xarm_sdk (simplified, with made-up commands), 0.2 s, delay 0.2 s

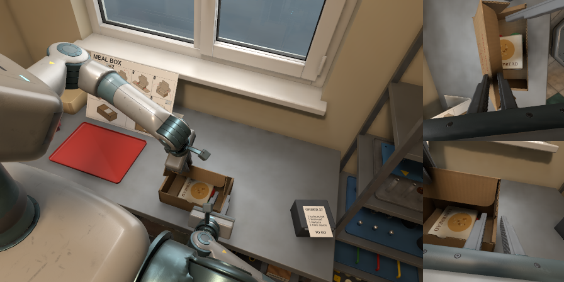R 506 -139 116, 90 4 -44, 5 -100 0, 30. L 541 4 183, 34 2 -94, -94 -4 -34, 19. Base. Camera -12 -248 968, 65 20 -73, 35 -94 5
right.set_servo_cartesian([505.8, -138.9, 116.5, -179.7, -64.2, 2.4])
right.set_gripper_position(200)
left.set_servo_cartesian([540.7, 4.1, 183.1, -160.0, 0.2, -87.6])
left.set_gripper_position(125)
base.move(0.0, 0.0, 0.0)

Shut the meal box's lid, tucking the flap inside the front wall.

right.set_servo_cartesian([443.2, -215.4, 130.9, -210.6, -62.2, 35.3])
left.set_servo_cartesian([514.2, 3.1, 145.4, -140.4, 0.0, -88.2])
left.set_gripper_position(115)
base.move(0.0, -0.2, 0.0)
